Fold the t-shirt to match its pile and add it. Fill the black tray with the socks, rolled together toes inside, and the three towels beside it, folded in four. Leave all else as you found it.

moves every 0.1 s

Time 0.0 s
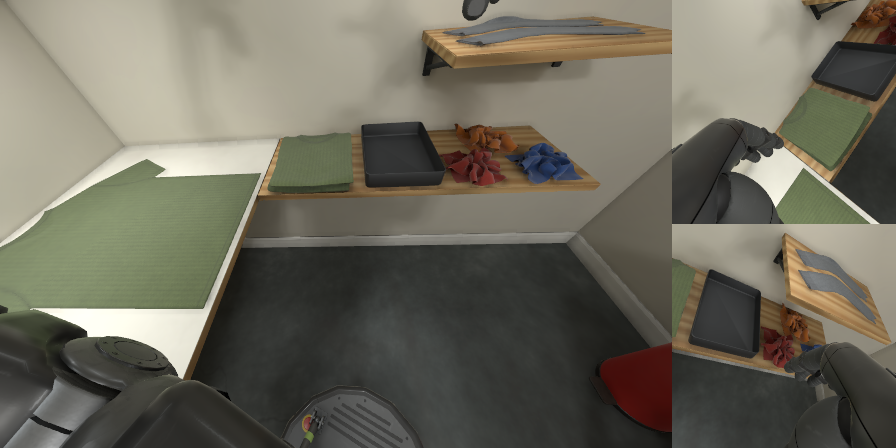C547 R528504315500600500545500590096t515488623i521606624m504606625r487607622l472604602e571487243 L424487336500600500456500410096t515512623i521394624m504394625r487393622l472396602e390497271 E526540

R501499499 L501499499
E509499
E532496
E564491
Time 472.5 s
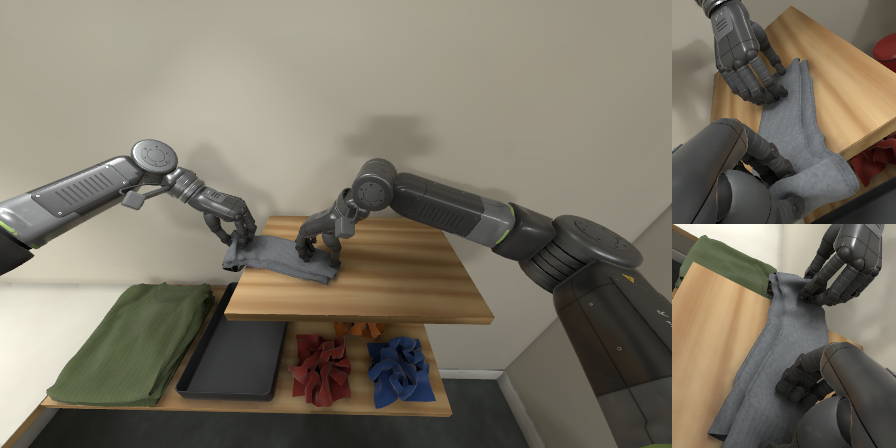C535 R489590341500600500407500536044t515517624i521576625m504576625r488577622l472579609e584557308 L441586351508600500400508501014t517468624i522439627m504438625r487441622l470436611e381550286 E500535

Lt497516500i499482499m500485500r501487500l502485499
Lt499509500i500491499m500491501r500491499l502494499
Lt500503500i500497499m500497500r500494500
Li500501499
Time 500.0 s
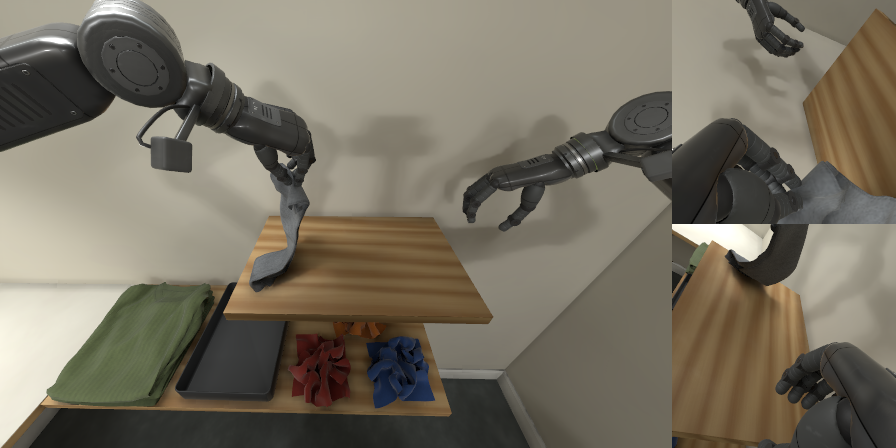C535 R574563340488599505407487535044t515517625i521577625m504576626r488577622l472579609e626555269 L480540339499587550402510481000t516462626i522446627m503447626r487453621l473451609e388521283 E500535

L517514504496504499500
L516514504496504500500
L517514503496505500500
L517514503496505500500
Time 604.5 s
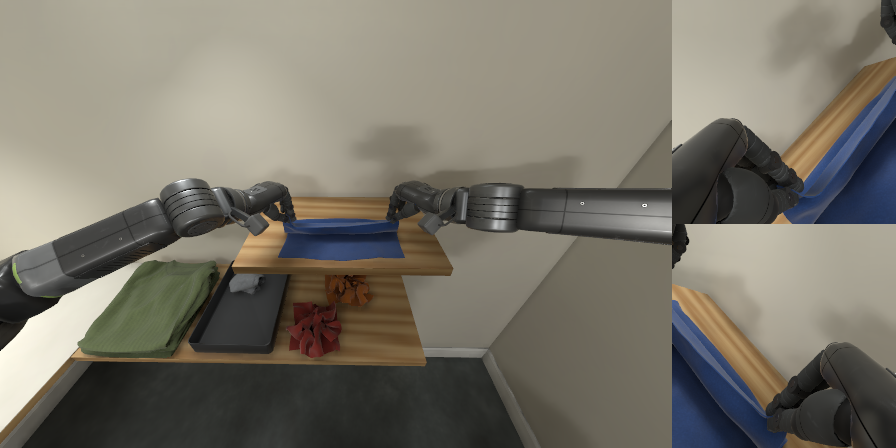C535 R533576360477588542457452577000t515541626i522550625m505552627r487547622l472549609e616526275 L470576361524588542456548424000t514457624i524450625m504449626r488440621l472452610e380565286 E500535

R499517480497500498500e504502499 L500517480497500502500
R500517481497500498500e503500499 L500517481497500502500
R499516482497500499500e503502499 L500515482
R500516484498500499500e503504498 L500515484498501501500
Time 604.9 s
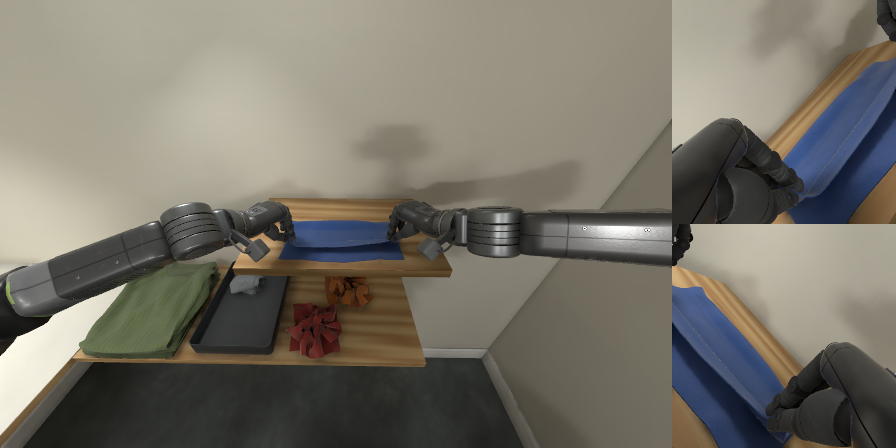C535 R533584353478590538456456579000t515541626i522550625m505552627r487547622l472549609e618529275 L470585354522590539455544423000t514457624i524450625m504449626r488440621l472452610e378567283 E500535

R500512487e501501499 L500512487498500501500
R500508490499500499500e500498499 L500508490
R500505493e499498500 L500505493
hold
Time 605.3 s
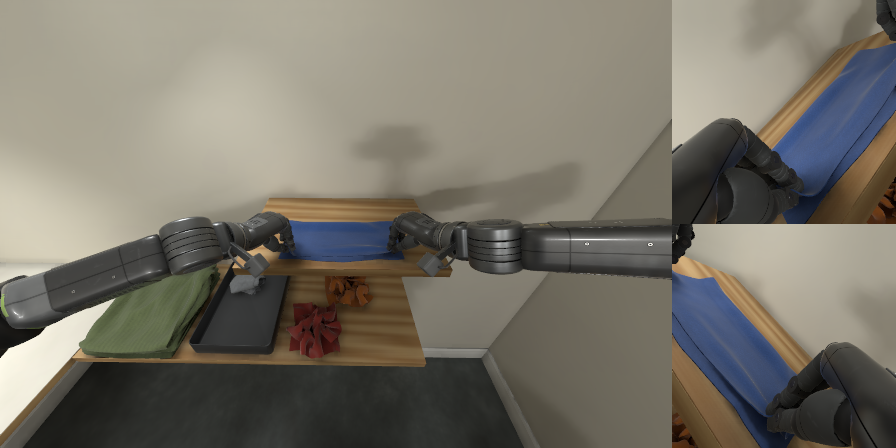C535 R533589349479591537456458579000t515541626i522550625m505552627r487547622l472549609e618529274 L470588350521590537455543422000t514457624i524450625m504449626r488440621l472452610e377569281 E500535

hold
hold
hold
R500499497499500499500 L501499498498501501500
R500499495498499499500 L501500497497501501500
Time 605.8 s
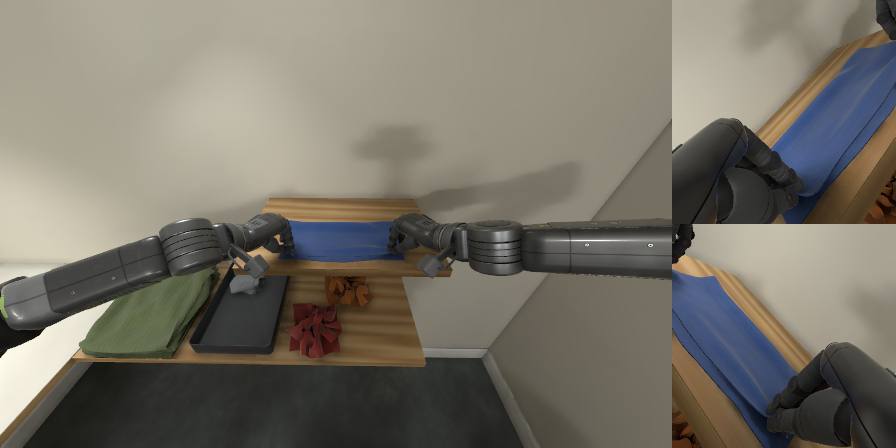C535 R533589349480591536456458579000t515542626i522550625m505552627r487547622l472549609e618528274 L470589349521591536454542422000t514457624i524450625m504449626r488440621l472452610e377569281 E500535

R500499493497499498500 L500500496497500502500
R500499494497499498500 L500500496497500502500
R500499495
hold
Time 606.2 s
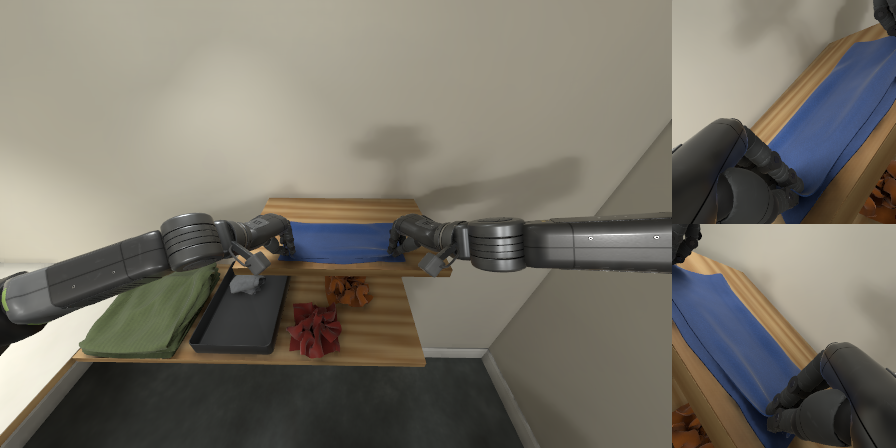C535 R533589347481593533454462580000t515542626i522550625m505552627r487547622l472549609e617525274 L470589348519593532453537420000t514457624i524450625m504449626r488440621l472452610e378568282 E500535

hold
hold
R499499499493500496500t502524491i498488495m499492496r500502500l500501500 L499499499493500504500t503482492i496511495m501505497l500498500
R500498499487500493500t501508496i499502500m499502498r499510501l499507501 L499498499487500507500t502496497i497499500m500496499r500496501l499490501
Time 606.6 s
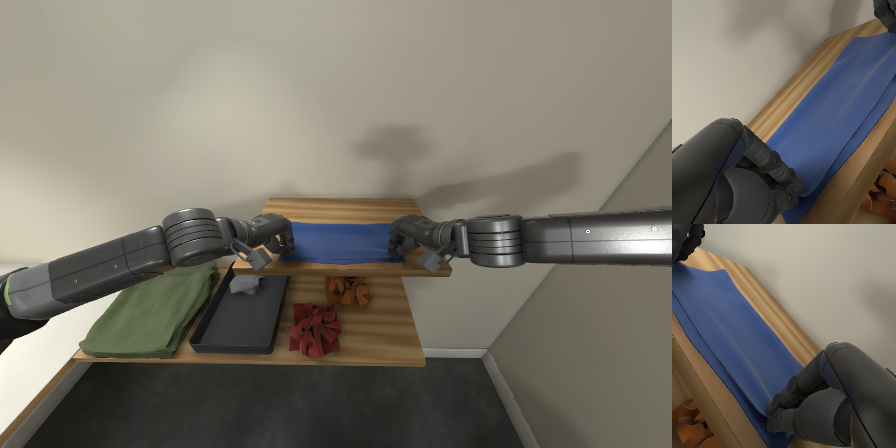C535 R533589347484595527452468582000t515542626i523549625m504552627r487548622l472550609e615523274 L470589348516595527452531418000t514456624i523450626m504448626r488440621l472451610e378567283 E500535

R500497499487500492500t500489499i499513501m499513499r500515500l499517501e466454502 L499497498486500508500t501512500i498488500m500486500r500493501l498483501
R501498498490501494500t500487499i499518501r500516500l500519500e475469500 L499498497488500507500t501519501i499484500m500485500r500492501l500484500
R501499497492500495500t501482498i499518499m501514499e482480501 L499498497491500505500t502520501i499482499m500487500
R502498497494500496500t500489499i499511498m500507499r500508500 L500498496494500504500t501511500i499489499l501494499
